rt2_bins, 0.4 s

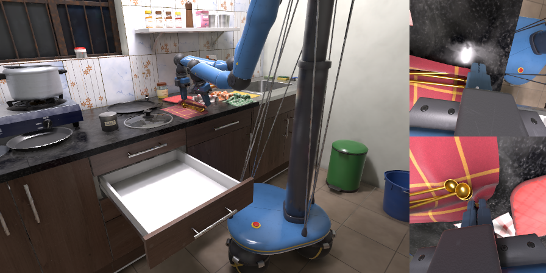R 570 -227 855, -3 -6 -100, 82 -57 1, 7. L 392 -121 848, -22 -31 -93, -83 56 0, 0. Base. Camera 61 1174 1182, 25 -90 -37, -97 -25 -4

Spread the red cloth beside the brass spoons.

0 130 133 130 98 138 127 237 132 133 130 110 139 127 255 128 128 128
